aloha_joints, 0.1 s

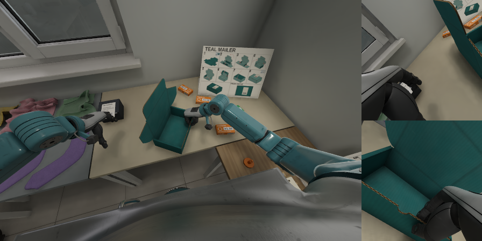R joints 26 31 -35 101 46 -64 -14, 464 -145 60, 0 0 -100, 66 75 0, 0, tips 15 38 124, 20 50 125, 4 53 125. L joints 37 58 -44 134 39 -77 50, 418 213 188, -1 -5 -100, -98 20 0, 96, tips 16 12 123, 21 -106 124, 4 -106 125. Torso joints 352. Base. Head -13 56. Camera 123 -16 617, 55 -12 -83, -22 -98 0
[0.640, 1.007, -0.760, 2.332, 0.675, -1.335, 0.873, 1.00, 0.016, 0.012, 0.123, 0.021, -0.106, 0.124, 0.004, -0.106, 0.125, 0.456, 0.542, -0.605, 1.759, 0.805, -1.109, -0.249, 0.00, 0.015, 0.038, 0.124, 0.020, 0.050, 0.125, 0.004, 0.053, 0.125, 0.352, 0.000, 0.000, 0.000, -0.220, 0.971]

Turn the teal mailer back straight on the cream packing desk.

[0.640, 1.007, -0.760, 2.332, 0.675, -1.335, 0.873, 1.00, 0.015, 0.012, 0.123, 0.021, -0.106, 0.124, 0.004, -0.106, 0.125, 0.428, 0.503, -0.600, 1.796, 0.676, -1.127, -0.106, 0.00, 0.019, 0.053, 0.118, 0.020, 0.041, 0.121, 0.004, 0.046, 0.122, 0.352, 0.000, 0.000, 0.000, -0.221, 0.971]
